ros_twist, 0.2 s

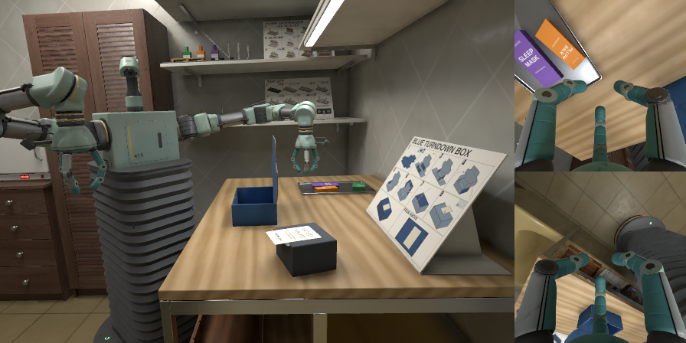R 404 -328 1050, 0 0 -100, -77 64 0, 40, tips 0 -28 146, 24 14 147, -24 14 147. L 500 496 966, 0 0 -100, 64 -77 0, 47, tips 0 32 146, 27 -16 146, -27 -16 146. Base. Camera 1234 -536 1218, -69 70 -20, 71 70 -4

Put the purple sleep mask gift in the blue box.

right_twist: {linear: {x: 0.000, y: 0.000, z: 0.000}, angular: {x: 0.00, y: 0.00, z: 0.00}}
right_gripper: {position: 0.040}
right_thumb: {thumb_x: 0.000, thumb_y: 0.000, thumb_z: 0.000}
right_index: {index_x: 0.000, index_y: 0.000, index_z: 0.000}
right_middle: {middle_x: 0.000, middle_y: 0.000, middle_z: 0.000}
left_twist: {linear: {x: -0.019, y: 0.212, z: -0.033}, angular: {x: 0.00, y: 0.00, z: 0.00}}
left_gripper: {position: 0.046}
left_thumb: {thumb_x: 0.000, thumb_y: 0.000, thumb_z: 0.000}
left_index: {index_x: 0.000, index_y: 0.000, index_z: 0.000}
left_middle: {middle_x: 0.000, middle_y: 0.000, middle_z: 0.000}
cmd_vel: {linear: {x: 0.000, y: 0.000}, angular: {z: 0.00}}
